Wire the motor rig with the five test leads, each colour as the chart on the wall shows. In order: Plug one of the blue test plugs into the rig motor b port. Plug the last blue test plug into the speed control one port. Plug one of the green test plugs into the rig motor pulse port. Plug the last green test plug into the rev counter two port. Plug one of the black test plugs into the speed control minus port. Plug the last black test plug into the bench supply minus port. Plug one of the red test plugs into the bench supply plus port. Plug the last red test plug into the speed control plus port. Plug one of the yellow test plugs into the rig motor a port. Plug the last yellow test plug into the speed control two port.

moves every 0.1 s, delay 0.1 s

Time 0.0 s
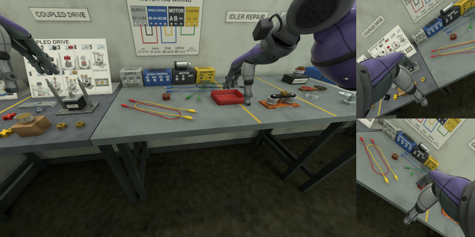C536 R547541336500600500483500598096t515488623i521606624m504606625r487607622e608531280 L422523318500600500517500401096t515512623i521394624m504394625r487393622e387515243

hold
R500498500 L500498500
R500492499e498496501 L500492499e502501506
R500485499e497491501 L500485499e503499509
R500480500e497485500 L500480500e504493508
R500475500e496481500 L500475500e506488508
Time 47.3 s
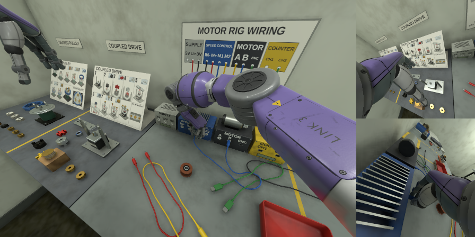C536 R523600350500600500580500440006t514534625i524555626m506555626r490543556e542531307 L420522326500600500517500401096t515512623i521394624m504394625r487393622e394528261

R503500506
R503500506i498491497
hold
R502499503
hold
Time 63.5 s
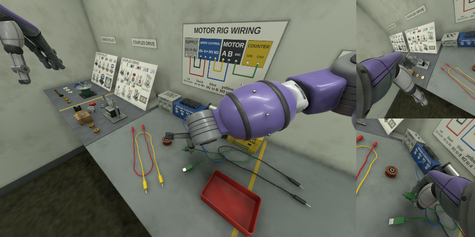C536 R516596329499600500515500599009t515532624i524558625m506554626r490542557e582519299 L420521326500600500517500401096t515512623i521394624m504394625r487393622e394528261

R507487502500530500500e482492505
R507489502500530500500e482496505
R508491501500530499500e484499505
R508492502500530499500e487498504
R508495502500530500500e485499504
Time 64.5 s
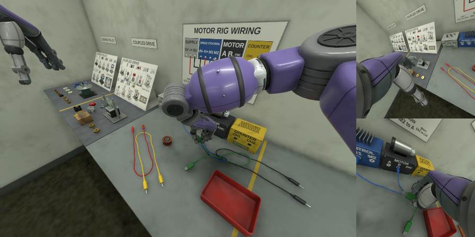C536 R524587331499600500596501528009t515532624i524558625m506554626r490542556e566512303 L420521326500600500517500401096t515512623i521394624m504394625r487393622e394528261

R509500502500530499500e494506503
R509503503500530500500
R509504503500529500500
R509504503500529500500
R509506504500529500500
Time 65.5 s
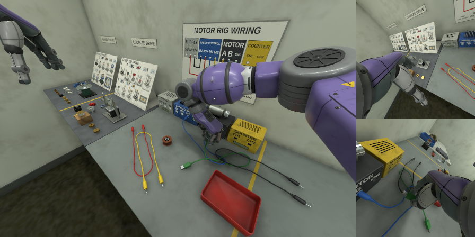C536 R534592334500600500577500436009t515532624i524558625m506554626r490542556e565521305 L420521326500600500517500401096t515512623i521394624m504394625r487393622e394528261

hold
R500500500
hold
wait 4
R506505507498501499500
R513511515496503499500
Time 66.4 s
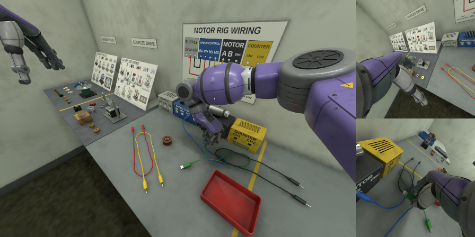C536 R534592335500600500576500435009t515532624i524558625m506554626r490542556e565521305 L420521326500600500517500401096t515512623i521394624m504394625r487393622e394528261

R517515520495504499500
R518516521496504499500
R516512519497503499500
R514507517
R512503514
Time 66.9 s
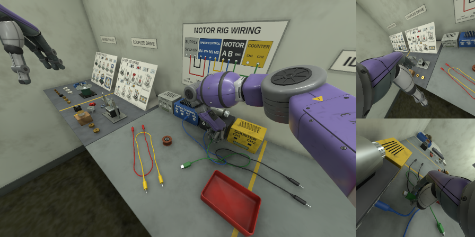C536 R542599344501600492572493431009t515532624i524558625m506554626r490542556e560530307 L420521326500600500517500401096t515512623i521394624m504394625r487393622e394528261

R510501512
R508500510
R506500507
R504500505
R503500504
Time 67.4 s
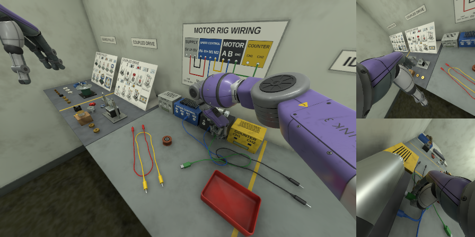C536 R547600350502600492572493431009t515532624i524558625m506554626r490542556e557533307 L420521326500600500517500401096t515512623i521394624m504394625r487393622e394528261

R503500504
R502500503
R501500502
hold
hold
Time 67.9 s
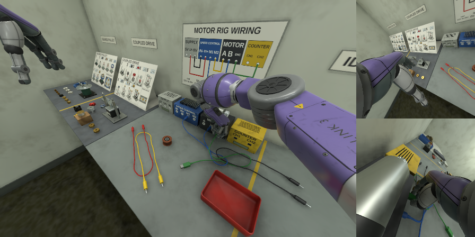C536 R549600352502600492572493431009t514532624i524558625m506554626r490542556e555534307 L420521326500600500517500401096t515512623i521394624m504394625r487393622e394528261

R501500501502500501500t502515496i499493498m499493497r500501500
R502500502502500502500t502516495
R504500504499500499500i498492497m500493496
R503501505497500496500t502516495m500492496
R503501504499500498500
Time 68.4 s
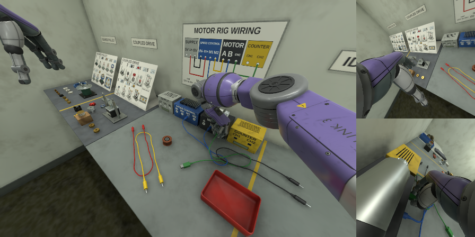C536 R549600352501600492572494431008t514533624i524558626m506554626r490543556e555534308 L420521326500600500517500401096t515512623i521394624m504394625r487393622e394528262

R504500504501500501500
hold
hold
R502500503501500500500
hold
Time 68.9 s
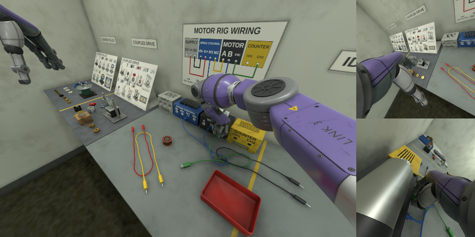C536 R550600353502600491572493431008t513533624i523558625m506554626r490543556e554535308 L420521326500600500517500401096t515512623i521394624m504394625r487393622e394528262

R502500502
R501500501t502511496i500495498m500496497r500499502
R499500499501500500500t502503499i500501499m500504499r500499505
R499501499505500501500t501498500i500505500m500509500r500497507
R499502498508501502500t501497500i500505500m500509500r500498508
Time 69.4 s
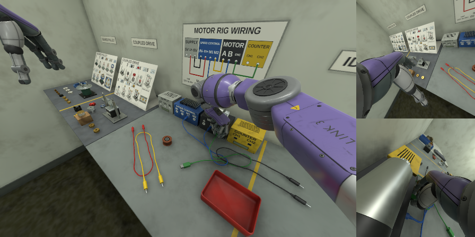C536 R549600352502600492572493431009t514533624i524559625m506556625r490542558e555534307 L420521326500600500517500401096t515512623i521394624m504394625r487393622e394528261

R499502498506501502500t501496500m500507500
Rt500498500m500502500
hold
hold
Rt500503500i500497500m500498500
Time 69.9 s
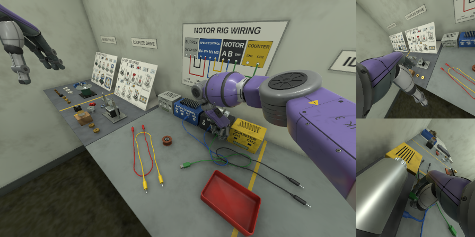C536 R549601352500600500572500430020t515529624i524564625m506564625r490540566e561531307 L420521326500600500517500401096t515512623i521394624m504394625r487393622e394528261

Rt500505500i500495500m500496500
Ri500495500m500496500
Rt500504500i500495500m500495500
Rt500499500i500500499m500495500
Ri500500499m500495500
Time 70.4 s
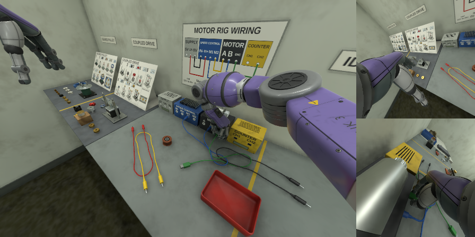C536 R549601352500600500572500430012t515533625i524561626m506560625r490540566e561531307 L420521326500600500517500401096t515512623i521394624m504394625r487393622e394528261

R500500500m500495500
Rt501508498i499496499m500498499
Rt502522493i498490497m499492495r500500498
Rt504533485i497484494m499487491r500500497
Rt504535483i497483493m499484491
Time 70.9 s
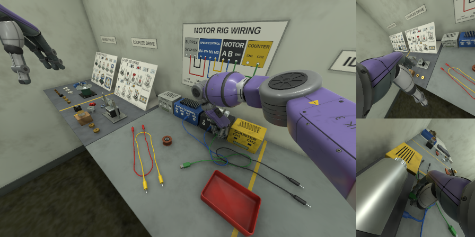C536 R549601352500600500572500430009t515534624i524560625m506556625r490540565e561531307 L420521326500600500517500401096t515512623i521394624m504394625r487393622e394528261

R503500503i497483493r500500497
R506500507r500500497
R507500509t505534483i497482493
R508499510501500499500r500500497
R509500511
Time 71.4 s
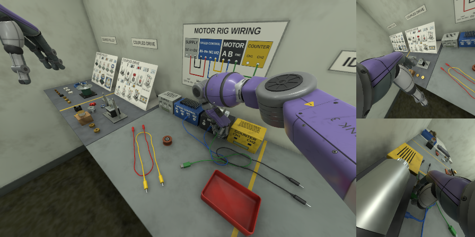C536 R550601354499600499572500430007t513536624i523560625m506556625r490540561e559532308 L421521326501600500517500401096t515512623i521394624m504394625r487393622e395528262

R509501511
Rm499483491r500501498
R507501507
hold
Rt507534483i496481492r500501499
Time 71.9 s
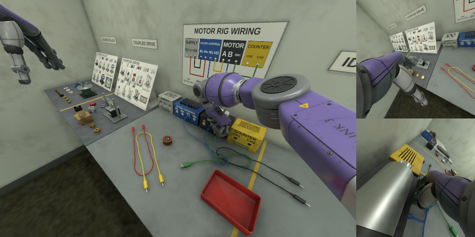C536 R550600355499600498572499430007t513536623i524560625m508556625r490541557e558533308 L421521326501600500517500401096t515512623i521394624m504394625r487393622e395528262

hold
hold
R504501504t505528488i497484494m497486493r500501499
R501501500t504522492i498487496m497489495
R499501498t504518494i498489497m498491496
R498501496t504516495i499491497m500492497
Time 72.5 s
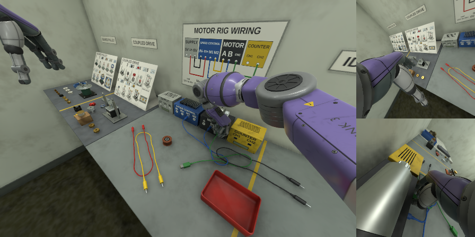C536 R550600354500600500571500430008t513535624i524559626m506556625r490543556e559532307 L420521326500600500517500401096t515512623i521394624m504394625r487393622e394528261

R497501497t503514496i499492497m500493497
R498501498t502513497i499493498m499494498
R498501498t502512497i498494498m499495498
Rt502511497
Rt501511497
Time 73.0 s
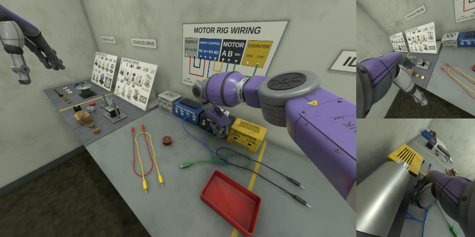C536 R550600353500600500572500430009t515534625i524559626m506556625r490543556e560531307 L420521326500600500517500401096t515512623i521394624m504394625r487393622e394528261

Rt501506498i499498499m500499499r500499502
Rt500498499i500504500m500507500r500499505
Rt500492500i500508500m500511500r500498509
Rt499492500i500508500m500511500r500498508
Rr500499505
Ri500502500
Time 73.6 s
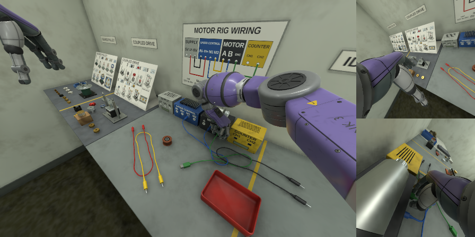C536 R549600353500600500572500430026t515527625i524568626m506567625r490540565e560532307 L420521326500600500517500401096t515512623i521394624m504394625r487393622e394528261

Rr500500501
R500498500
R498487498500497500500e502487499
R495477495500492500500
R492475492500483500500
R490480490500475500500
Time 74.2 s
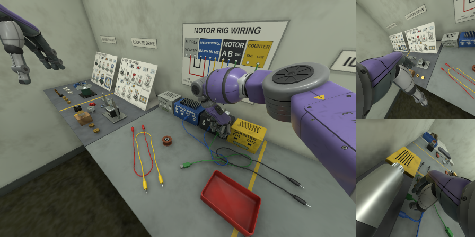C536 R548595352500600500576500435028t515525624i524569626m506569625r490540566e562527306 L420522326500600500517500401096t515512623i521394624m504394625r487393622e394528261

R489485489500472500500
R488488488500471500500
R487491487499470500500
R486493487499471500500
R486494487500470500500
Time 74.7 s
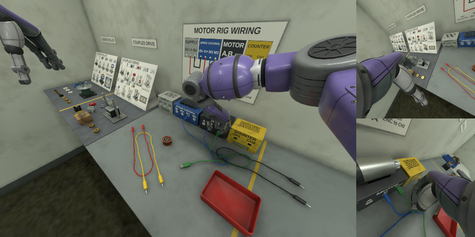C536 R542587346500600500598500480028t515525624i524569626m506569625r490540566e568516303 L420522326500600500517500401096t515512623i521394624m504394625r487393622e394528261

R487495488500472500500e507486494
R486496486500471500500
R486497486499471500500
R486498487499471500500
R486499487500471501500
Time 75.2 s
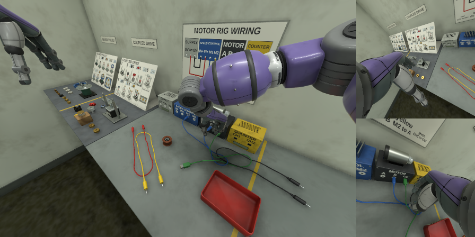C536 R534585339501600500593499536028t515525624i524569626m506569625r490540566e573510300 L420522326500600500517500401096t515512623i521394624m504394625r487393622e394529261

R486499486500471501500
R486500486500472500500
R486501486500471500500e510496494
R486502487500471500500e514502495
R486503487499471500500e518509496
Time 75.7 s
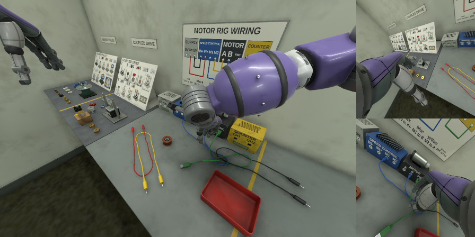C536 R527585331500600500561499579028t515525624i524569626m506569625r490540566e579507297 L420522326500600500517500401096t515512623i521394624m504394625r487393622e394528261

R487503488499471501500
R487504487500470501500
R488504488500472500500
R488506488500472500500
R489507489500472501500
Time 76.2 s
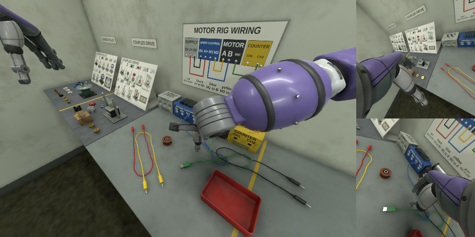C536 R519586324501600500509500600028t515525624i524569626m506569625r490540566e587511294 L420521326500600500517500401096t515512623i521394624m504394625r487393622e394528261

R491509491500478501500
R494509493500486500500
R496507496500492500500
Re499500500
R499501499499499500500
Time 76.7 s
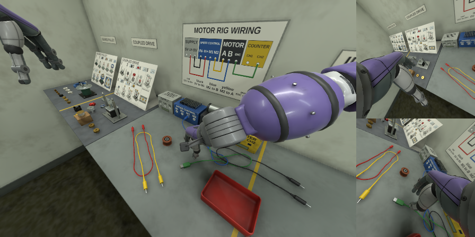C536 R515590320500600501474500597028t515525624i524569626m506569625r490540566e592514292 L420521326500600500517500401096t515512623i521394624m504394625r487393622e394528261

hold
R500501500500500500500
hold
hold
hold
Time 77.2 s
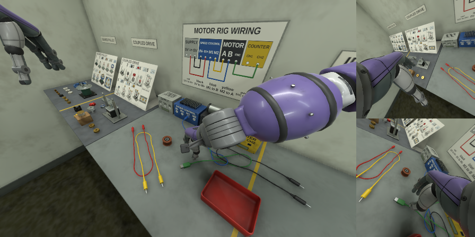C536 R514591320500600500473500596028t515525624i524569626m506569625r490540566e591514292 L420522326500600500517500401096t515512623i521394624m504394625r487393622e394529261

R498513500500498500500
R496525499500496500500
R496532499e497527509
R498531499500498501500e498529507
R499526499e498522504
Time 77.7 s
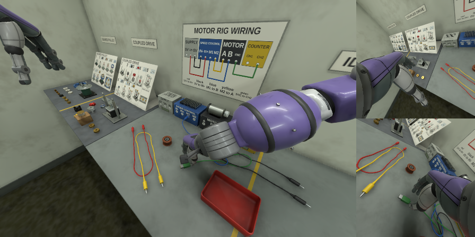C536 R513602319500600500470500595028t515525624i524569626m506569625r490540566e590520295 L420522326500600500517500401096t515512623i521394624m504394625r487393622e394528261

R500518500
R499510500
R500506500
R500502500
hold
R500502500
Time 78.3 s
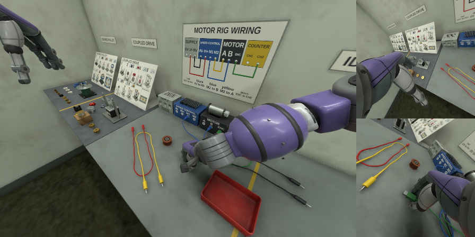C536 R513608319500600500469500595029t515525624i524568626m506569625r490540566e589527297 L420521326500600500517500401096t515512623i521394624m504394625r487393622e394528261

hold
Rt501501500
hold
Rt501504500i500496500m500497500
Rt501506500i500494500m500495500
Rm500495500
Rt501506500i500494500m500495500
Rt501507500i500494500m500495500
Rt501508499i500494500m500495500
